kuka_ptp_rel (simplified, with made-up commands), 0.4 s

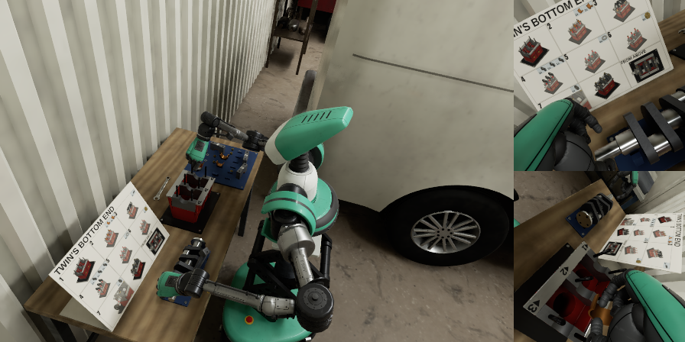R joints 69 31 -39 108 75 -102 -35, 477 -85 214, 23 -23 -95, 0 97 -23, 8, tips 18 30 107, 18 62 108, 6 45 66, -10 41 59, -22 41 53. L joints 89 119 -95 126 98 -39 5, 359 414 95, 0 -25 -97, -100 1 0, 25, tips 15 -19 125, 15 -74 125, 7 -43 74, -10 -40 66, -21 -39 59. Torso joints 231. Base. Camera 96 935 1112, 9 -77 -63, -96 -23 14

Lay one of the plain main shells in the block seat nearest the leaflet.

R: PTP_REL {A1 6.03, A2 -15.29, A3 -10.78, A4 -11.52, A5 -7.98, A6 1.03, A7 5.40}
R: GRIP(0.0)
L: PTP_REL {A1 -0.01, A2 0.01, A3 0.03, A4 0.06, A5 -0.07, A6 0.00, A7 0.09}
L: GRIP(24.7)
